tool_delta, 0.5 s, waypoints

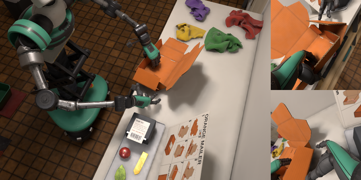R 64 1192 754, 19 42 89, 87 35 -35, 96, tips 16 -12 123, 21 102 125, 4 132 119, -12 55 122, -18 34 83. L 84 1252 986, -4 99 9, -68 -9 72, 39, tips 15 -24 124, 20 -82 125, 4 -75 125, -12 -71 121, -27 -73 109. Base. Camera 2073, 0 84 54, 100 0 0

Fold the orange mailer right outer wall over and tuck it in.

R500502501500500500500t500500501i500504498m500500500r500500500l500500500 L498504515482502501501t500503501i501506501m500499500r500500500l500500500 B500500500
